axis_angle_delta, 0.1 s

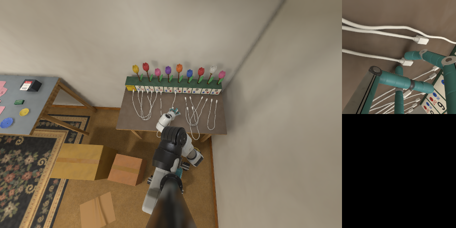R 101 -569 858, -14 -63 -77, -16 -75 64, 47, tips 0 54 154, 16 9 199, -15 9 199. Base. Head -72 66. Camera -11 -64 1991, 12 -38 -91, -95 -31 0

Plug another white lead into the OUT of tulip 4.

position: 0.0 0.0 -0.2; rotation: 0.09 -0.86 0.51 0.2; gripper: 4.7; thumb: 0.0 -0.1 0.0; index: 0.0 0.0 0.0; middle: -0.1 0.0 0.0
base: 0.0 0.0 0.0
